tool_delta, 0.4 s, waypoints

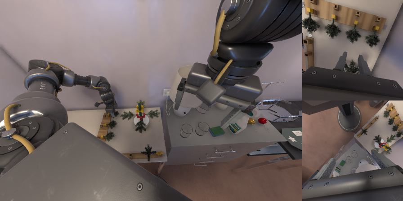R 129 220 155, 0 100 0, -88 0 48, 110. L -299 667 468, -5 100 -1, -5 0 100, 34. Base. Camera 870, 0 74 67, 100 0 0

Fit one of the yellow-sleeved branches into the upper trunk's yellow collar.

R500500500 L600493615499502500500 B500500500
